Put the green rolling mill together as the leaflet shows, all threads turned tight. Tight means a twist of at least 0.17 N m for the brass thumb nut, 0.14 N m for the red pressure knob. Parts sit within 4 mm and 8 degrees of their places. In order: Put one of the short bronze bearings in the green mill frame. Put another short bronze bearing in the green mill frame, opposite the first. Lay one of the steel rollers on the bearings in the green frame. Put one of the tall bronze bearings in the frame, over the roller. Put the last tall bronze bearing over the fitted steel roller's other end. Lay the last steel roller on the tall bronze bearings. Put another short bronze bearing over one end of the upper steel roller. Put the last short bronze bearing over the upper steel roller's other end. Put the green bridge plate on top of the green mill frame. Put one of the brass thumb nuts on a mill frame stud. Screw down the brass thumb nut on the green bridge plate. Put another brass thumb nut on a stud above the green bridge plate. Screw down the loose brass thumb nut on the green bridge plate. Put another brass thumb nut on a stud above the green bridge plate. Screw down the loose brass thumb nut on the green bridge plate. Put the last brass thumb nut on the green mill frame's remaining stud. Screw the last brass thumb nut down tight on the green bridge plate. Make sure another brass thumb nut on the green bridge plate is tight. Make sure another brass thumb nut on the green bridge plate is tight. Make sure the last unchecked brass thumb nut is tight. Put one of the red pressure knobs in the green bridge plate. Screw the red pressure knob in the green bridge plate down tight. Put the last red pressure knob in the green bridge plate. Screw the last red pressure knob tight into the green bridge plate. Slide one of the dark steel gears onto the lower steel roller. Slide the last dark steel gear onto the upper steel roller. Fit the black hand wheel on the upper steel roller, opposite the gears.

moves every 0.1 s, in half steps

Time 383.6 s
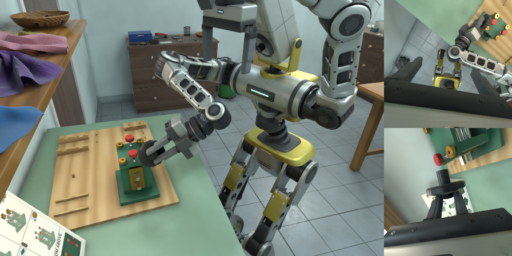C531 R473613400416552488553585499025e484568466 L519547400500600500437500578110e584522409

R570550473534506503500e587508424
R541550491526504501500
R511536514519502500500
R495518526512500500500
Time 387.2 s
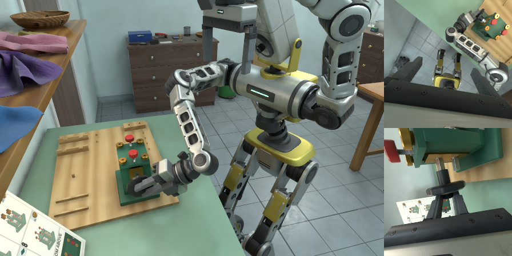C531 R461639395414550502550585517025e490581457 L519547400500600500437500578110e584522409

R496498512500502500500
R497500514
R500500500500500500500
R504498491500500500500
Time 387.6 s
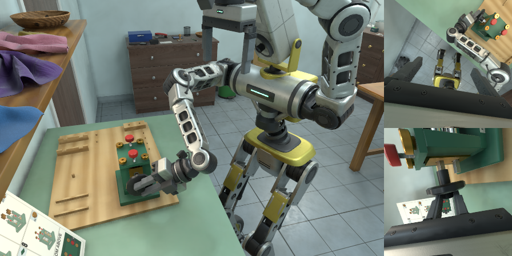C531 R460639396414550502550585517025e489580458 L519547400500600500437500578110e584522409

hold
hold
hold
hold
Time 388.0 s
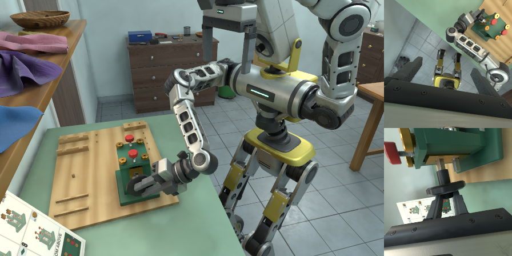C531 R460639396414550503550585517025e490581457 L519547400500600500437500578110e584522410

R501500502
R499500505500502500500
R496500509
R497500514
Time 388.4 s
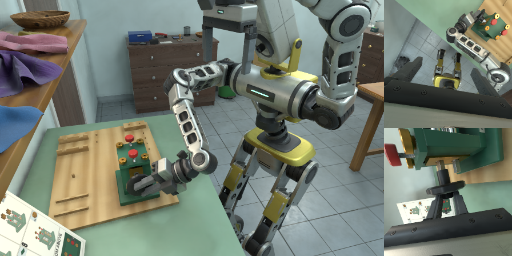C531 R460639397414550503550585517025e489581458 L519547400500600500437500578110e584522409

R498500513
R499500510
R499500510500502500500
R499500510
